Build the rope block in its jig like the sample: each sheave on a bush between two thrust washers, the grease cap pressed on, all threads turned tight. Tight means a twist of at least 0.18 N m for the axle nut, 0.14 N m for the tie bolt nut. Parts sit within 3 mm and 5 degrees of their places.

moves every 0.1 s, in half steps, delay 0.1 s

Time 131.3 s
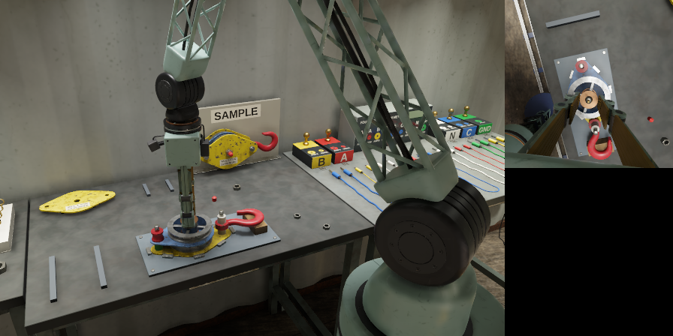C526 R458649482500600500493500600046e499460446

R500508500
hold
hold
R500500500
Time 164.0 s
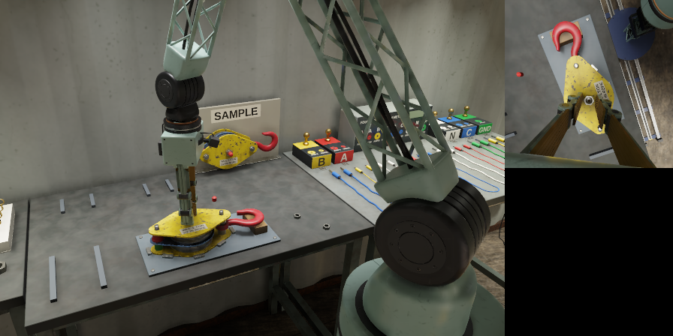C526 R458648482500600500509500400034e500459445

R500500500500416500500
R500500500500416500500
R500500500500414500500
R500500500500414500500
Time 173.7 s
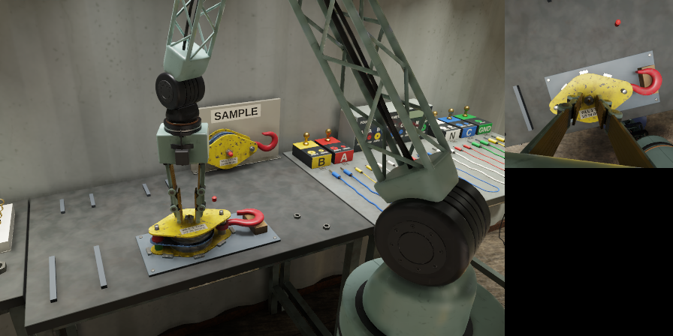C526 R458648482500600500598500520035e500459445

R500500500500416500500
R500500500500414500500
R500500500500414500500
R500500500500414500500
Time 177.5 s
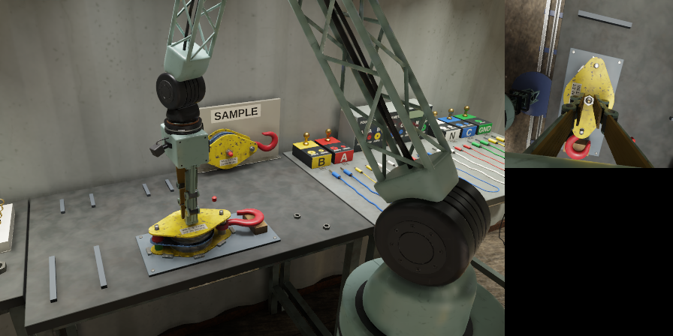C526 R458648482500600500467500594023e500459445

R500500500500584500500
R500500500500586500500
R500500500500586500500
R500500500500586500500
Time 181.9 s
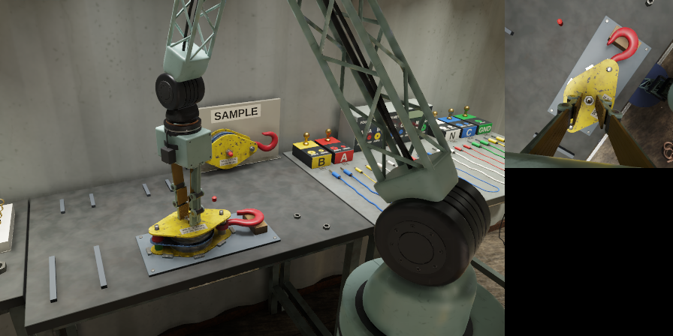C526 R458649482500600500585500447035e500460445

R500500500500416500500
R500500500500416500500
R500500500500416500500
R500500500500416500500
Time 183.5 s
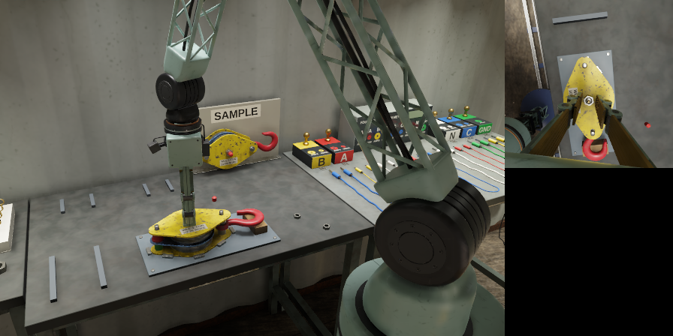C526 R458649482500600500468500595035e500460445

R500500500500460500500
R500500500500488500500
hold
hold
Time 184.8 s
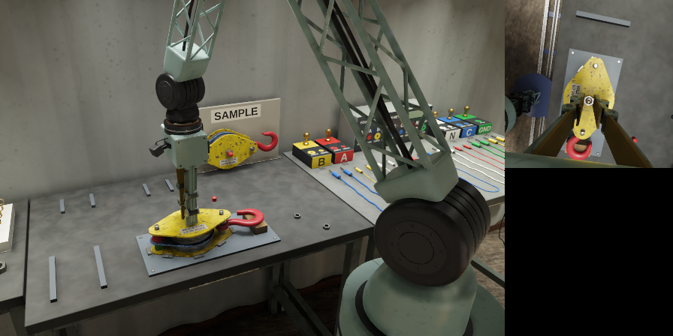C526 R458649482500600500465500593023e500460445

R500500500500584500500
R500500500500586500500
R500500500500586500500
R500500500500586500500
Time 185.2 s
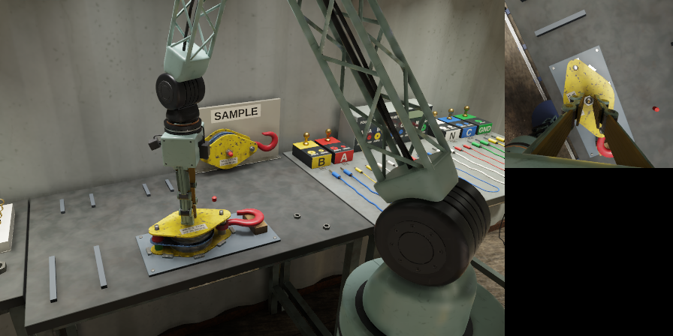C526 R458649482500600500533500594023e500460445

R500500500500586500500
R500500500500586500500
R500500500500586500500
R500500500500586500500
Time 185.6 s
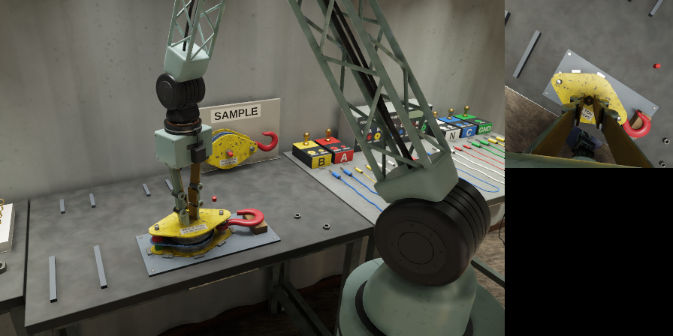C526 R458649482500600500577500563023e500460445

R500500500500586500500
R500500500500586500500
R500500500500586500500
R500500500500586500500
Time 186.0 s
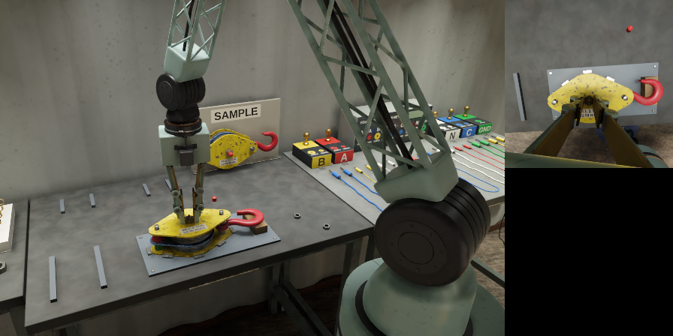C526 R458649482500600500600500506023e500460445

R500500500500586500500
R500500500500586500500
R500500500500586500500
R500500500500586500500
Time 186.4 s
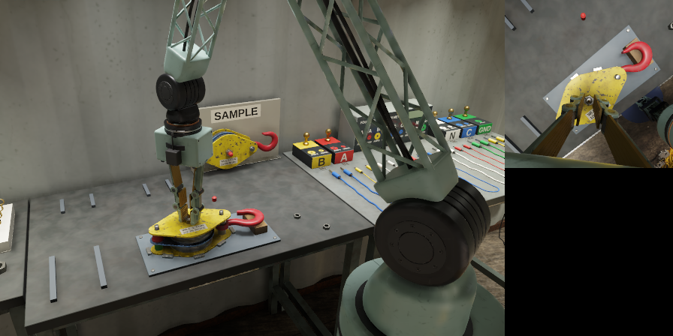C526 R458649482500600500585500447023e500460445

R500500500500588500500
R500500500500586500500
R500500500500586500500
R500500500500582500500
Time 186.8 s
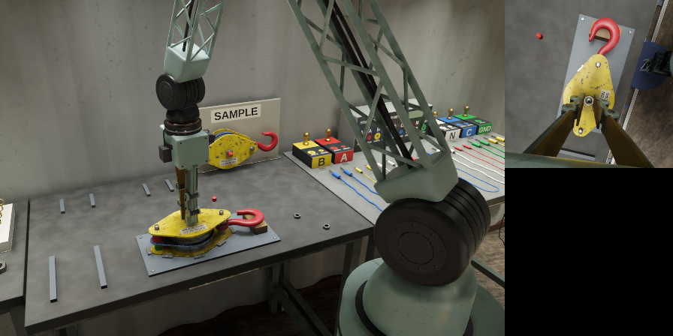C526 R458649482500600500537500407023e500460445

R500500500500572500500
R500500500500560500500
R500500500500548500500
R500500500500540500500
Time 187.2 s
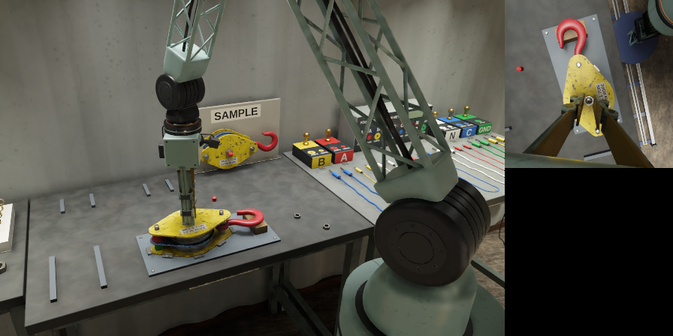C526 R458649482500600500491500400023e500460446

R500500500500530500500
R500500500500522500500
hold
hold
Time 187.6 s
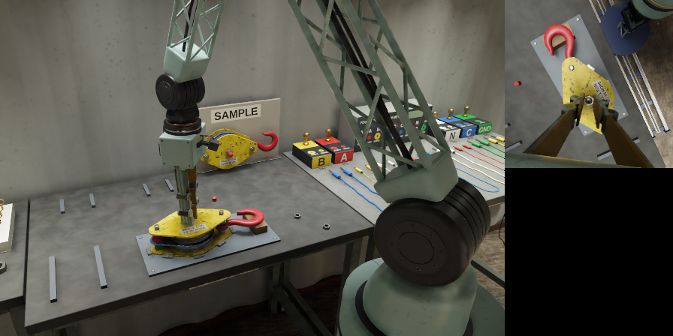C526 R458649482500600500480500402023e500460446

R500498500500504500513
hold
R500496500
R500494500
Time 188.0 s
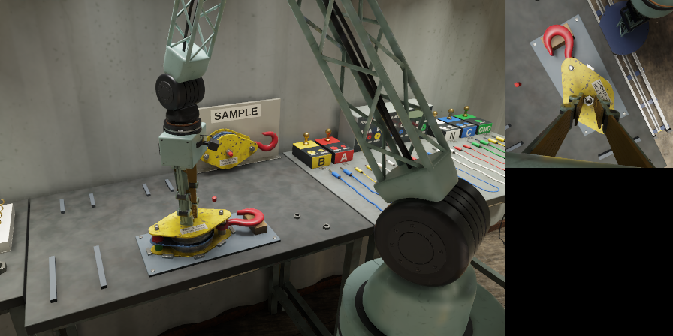C526 R458648482500600500479500402036e500460445

R501478504
R502464512500498500500
R507458536500484500500
R512470564500468500500
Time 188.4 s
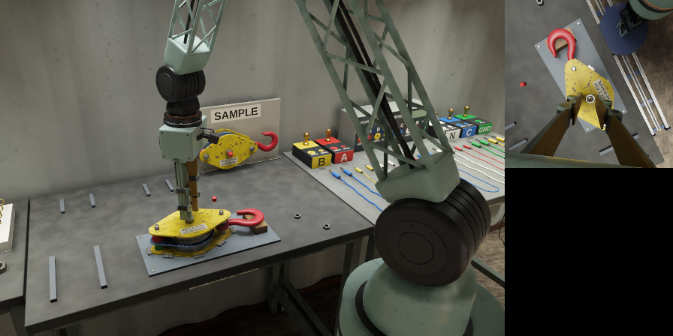C526 R459641486500600500486500401036e504457444

R518488592500456500500
R522502603500452500500
R522512607502450499500
R522512607502448499500
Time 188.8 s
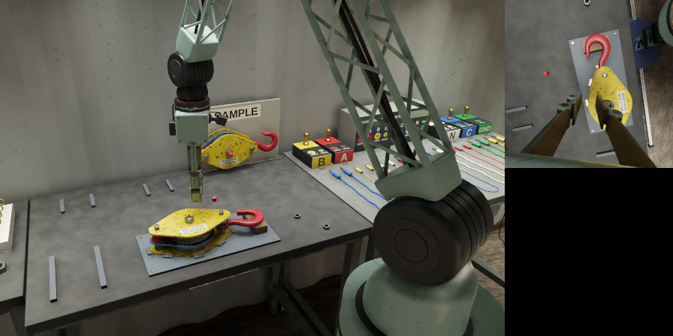C526 R463642507500600499521499402036e508460455

R522512607504450499500
R522516609504452499500
R521522605504450500500
R519532602504450500500
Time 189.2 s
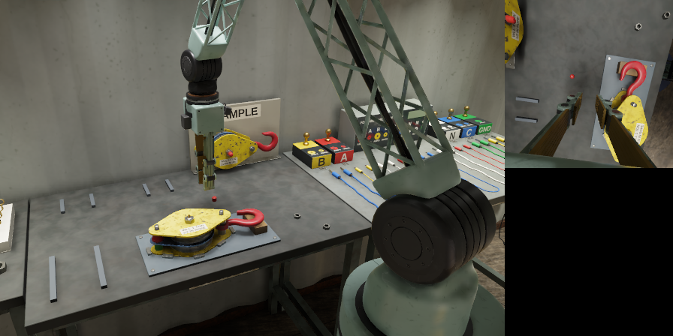C526 R467644527500600498550499414036e510467469

R517548583504458500500
R513558563504468500500
R507550536504482500500
R501534515
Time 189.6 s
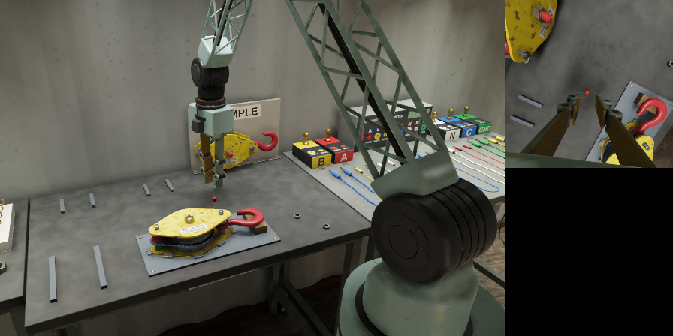C526 R470655541500600498570499428036e509477481

R500518500
hold
hold
R500498500502500499500
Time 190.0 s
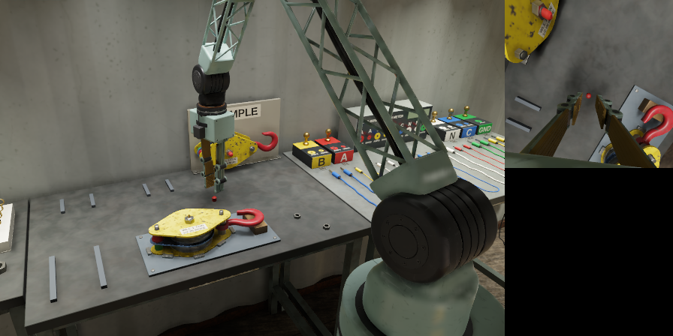C526 R470657541500600499570500428036e509478481

R498500501
hold
hold
hold
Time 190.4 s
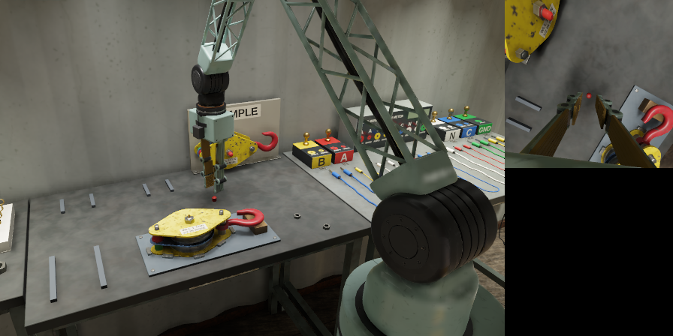C526 R470657541500600500570500428036e508478481

R500518500500500500493
R500534500
R498544501
R500540500
R500530500
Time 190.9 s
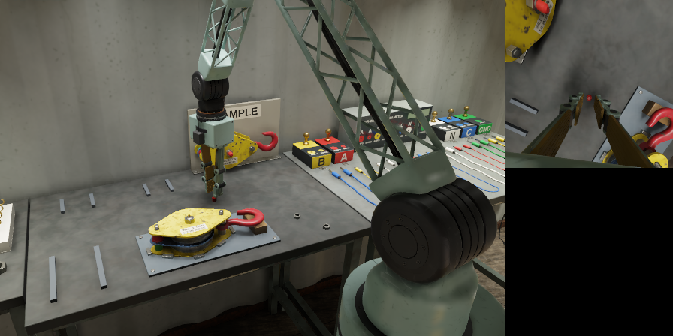C526 R470664541500600500570499428029e506483485

R500520500
R500508500
hold
hold
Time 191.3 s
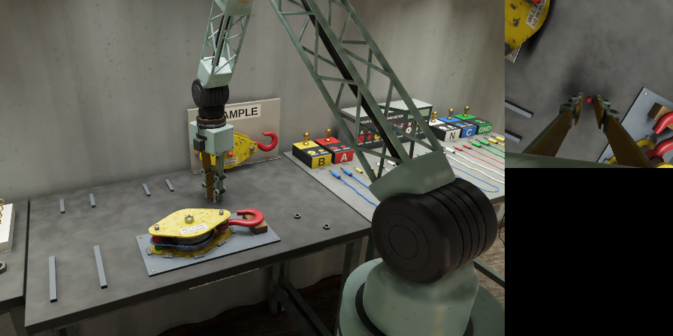C526 R470667541500600500570500428029e505484486

hold
R500500500500500500471
hold
hold
hold
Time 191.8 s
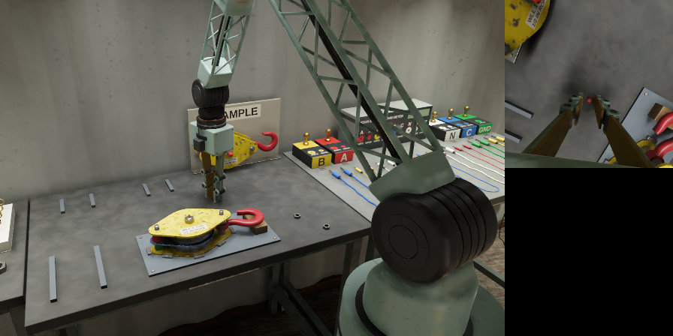C526 R470667541500600500570500428023e505484486

hold
hold
R500488500
R499466498
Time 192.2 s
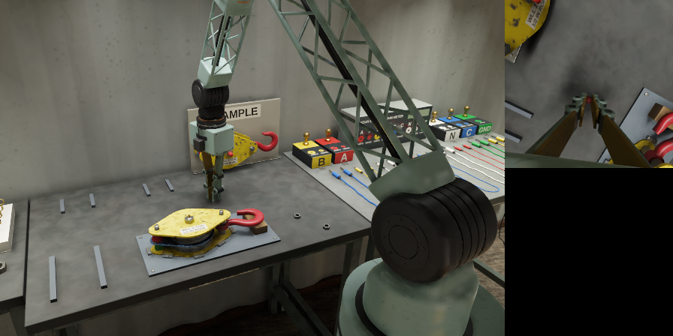C526 R470667541500600500570500428013e505484486

R499436492
R497410480
R493406464499490498500
R489420449499470498500
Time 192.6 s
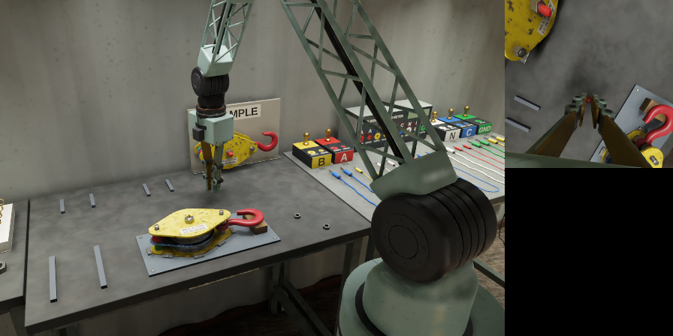C526 R469653538499600501570501429013e510473476

R487442437497450499500
R486456428497434499500
R485472420497424499500
R483482410497420499500
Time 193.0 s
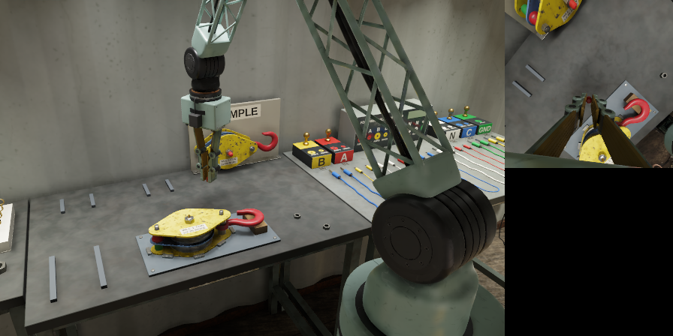C526 R467641525500600501592501460013e511463463

R480490403497422499500
R481496398497422499500
R480500396496424500500
R479500395496426500500
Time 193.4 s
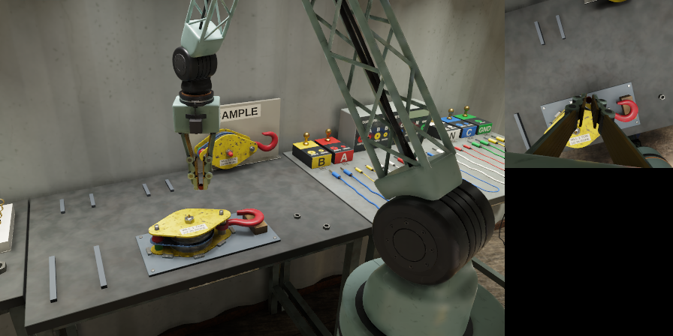C526 R463639505500600502599500516013e509458451

R479502401496430500500
R482508408496436500500
R487510432496448500500
R493510460496466500500
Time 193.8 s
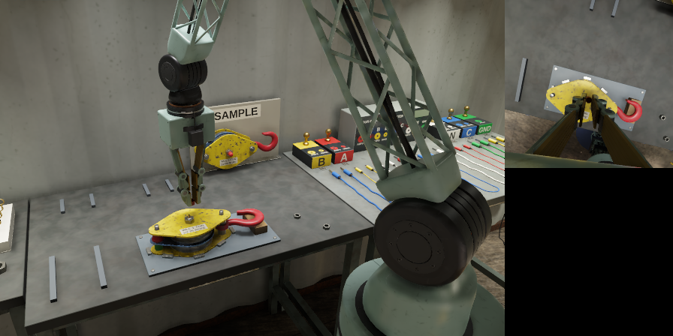C526 R459640485500600502580499561013e505455441

R497508486496482501500
hold
hold
hold
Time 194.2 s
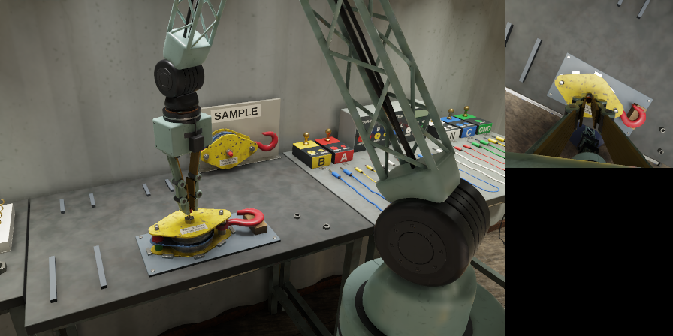C526 R458641482500600500572500570013e505455441

hold
hold
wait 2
R499508498
R499516498
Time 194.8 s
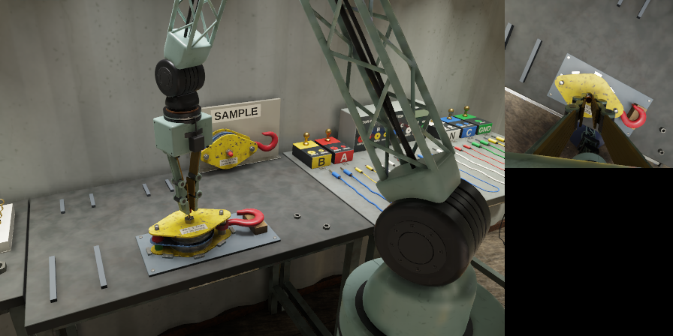C526 R458641482500600500572500570013e504456442

R499520498
R500516500
R500512500
R500512500
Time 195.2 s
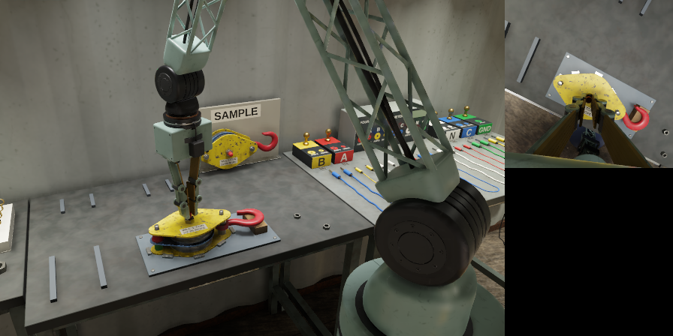C526 R458644482500600500572500570013e502457443

R500514500
R500516500
R500518500
hold
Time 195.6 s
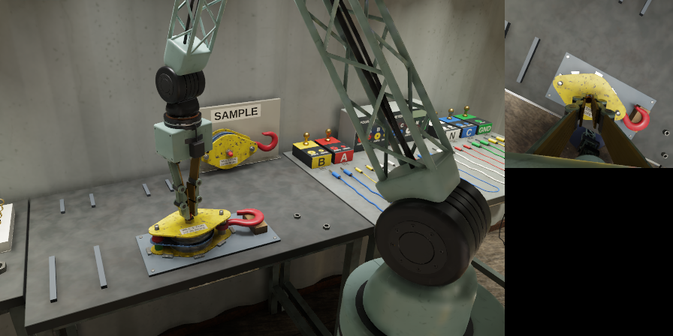C526 R458645482500600500572500570013e502457443

hold
hold
hold
R500510500
R500506500
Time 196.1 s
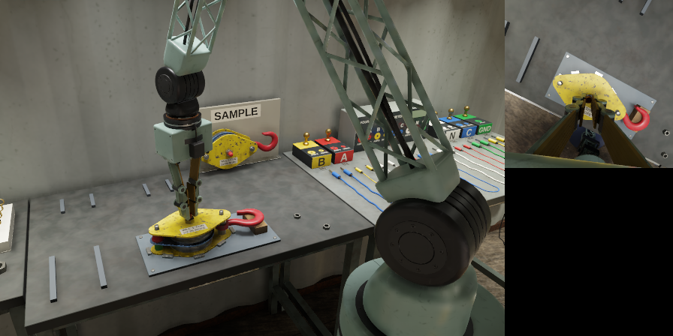C526 R458645482500600500572500570013e502457443

R500500500
R500496500
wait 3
R500500500
hold
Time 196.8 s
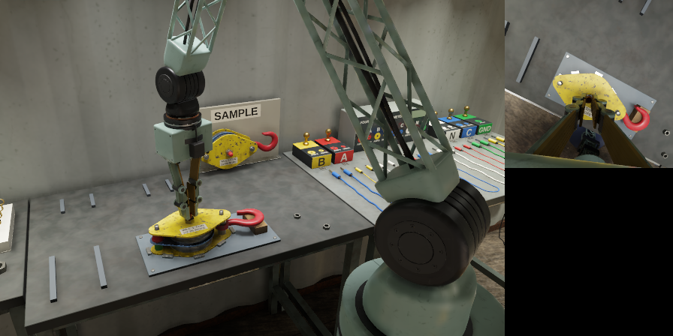C526 R458645482500600500572500570013e502457443

hold
hold
R500500500500500500520
R500498500
hold
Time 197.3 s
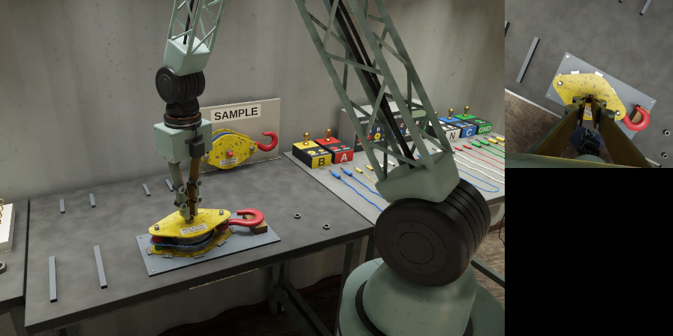C526 R458645482500600500572500570015e502457443

hold
hold
hold
R503494501500498500500
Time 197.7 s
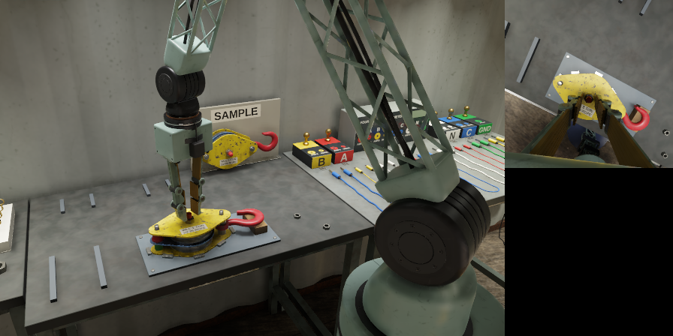C526 R458645482500600500572500570034e502457443

R510480505500494500500
R528468513500484500500
R557468525500466500500
R583480537499452498500
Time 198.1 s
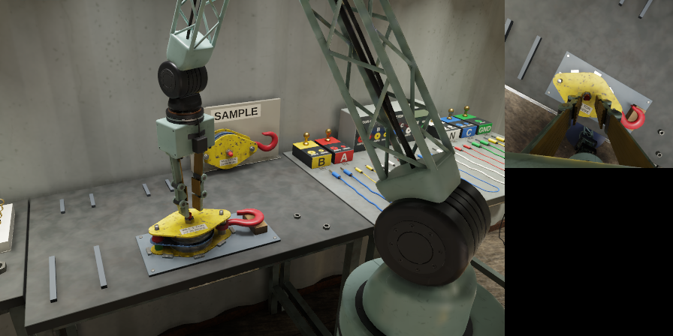C526 R464639484499600500562500578034e509454442

R595492543499452498500
R598502544501454497500
R602506544501452497500
R603508546501450497500
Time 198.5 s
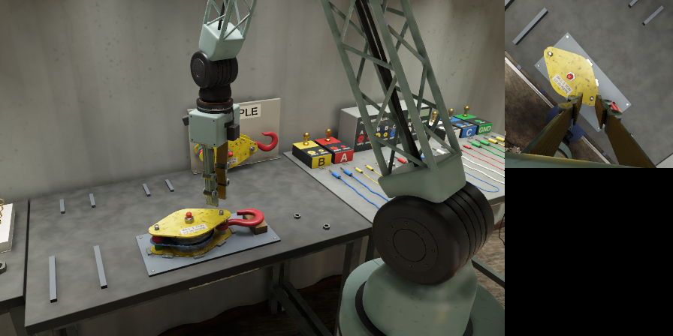C526 R482639492499600500536501593034e521451448

R603508546501450497500
R601510545503452497500
R601512545502454495500
R601516545502456495500
